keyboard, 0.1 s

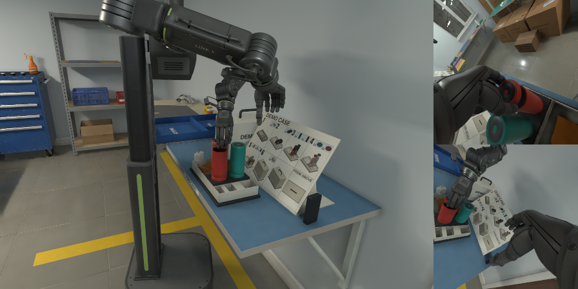R 134 176 697, 9 98 18, 45 -20 87, 72, tips 12 -3 105, 17 81 105, 3 81 105, -10 81 102, -23 82 89. L 24 346 941, 2 100 0, 9 -1 100, 52, tips 13 -12 105, 17 -77 107, 4 -76 105, -10 -71 102, -23 -73 91. Base. Camera 1357, 1 36 93, 100 -3 0

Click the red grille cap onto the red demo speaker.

R> x1 L> f1 x16
